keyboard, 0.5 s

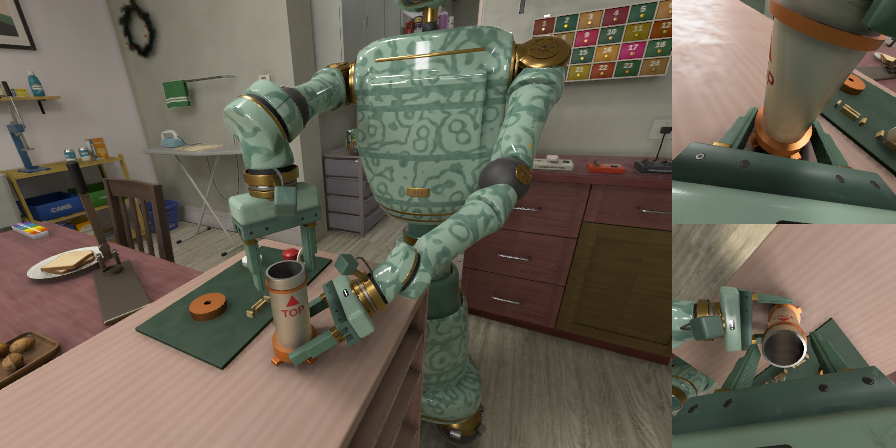R -88 230 393, 0 100 1, -84 0 -54, 70. L -86 354 394, -89 42 -20, -22 0 98, 71. Base. Camera 379, -2 38 93, 100 6 0

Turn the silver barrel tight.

R> s1 q3 x25 L> x10
